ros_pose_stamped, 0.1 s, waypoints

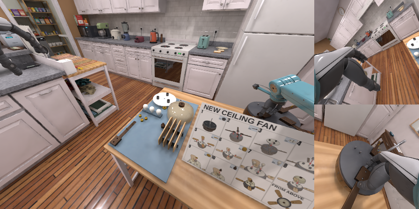R 601 -608 132, -3 6 -100, 29 -95 -6, 47, tips 15 15 124, 21 77 125, 4 77 125. L 504 386 451, 33 0 -94, -94 4 -33, 88, tips 15 5 124, 21 -98 126, 4 -99 125. Base. Head 0 39. Camera 174 0 543, 78 0 -63, 0 -100 0
right_pose: {position: {x: 0.6009, y: -0.6078, z: 0.1324}, orientation: {x: -0.988, y: -0.148, z: 0.010, w: 0.031}}
right_gripper: {position: 0.0467}
right_thumb: {thumb_x: 0.0147, thumb_y: 0.0150, thumb_z: 0.1243}
right_index: {index_x: 0.0210, index_y: 0.0766, index_z: 0.1252}
right_middle: {middle_x: 0.0043, middle_y: 0.0769, middle_z: 0.1251}
left_pose: {position: {x: 0.5043, y: 0.3862, z: 0.4514}, orientation: {x: -0.683, y: 0.710, z: -0.117, w: 0.122}}
left_gripper: {position: 0.0879}
left_thumb: {thumb_x: 0.0154, thumb_y: 0.0048, thumb_z: 0.1244}
left_index: {index_x: 0.0211, index_y: -0.0975, index_z: 0.1256}
left_middle: {middle_x: 0.0041, middle_y: -0.0987, middle_z: 0.1253}
base: {forward: 0.0000, left: 0.0000, turn_left: 0.000}
head: {pan: 0.001, tilt: 0.681}

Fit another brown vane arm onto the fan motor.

right_pose: {position: {x: 0.6009, y: -0.6078, z: 0.1364}, orientation: {x: -0.989, y: -0.144, z: 0.011, w: 0.032}}
right_gripper: {position: 0.0489}
right_thumb: {thumb_x: 0.0147, thumb_y: 0.0141, thumb_z: 0.1243}
right_index: {index_x: 0.0210, index_y: 0.0791, index_z: 0.1252}
right_middle: {middle_x: 0.0043, middle_y: 0.0795, middle_z: 0.1251}
left_pose: {position: {x: 0.5043, y: 0.3662, z: 0.4114}, orientation: {x: -0.603, y: 0.782, z: -0.110, w: 0.112}}
left_gripper: {position: 0.0690}
left_thumb: {thumb_x: 0.0154, thumb_y: -0.0069, thumb_z: 0.1243}
left_index: {index_x: 0.0211, index_y: -0.0863, index_z: 0.1255}
left_middle: {middle_x: 0.0041, middle_y: -0.0869, middle_z: 0.1253}
base: {forward: -0.0001, left: 0.0000, turn_left: 0.000}
head: {pan: -0.013, tilt: 0.696}
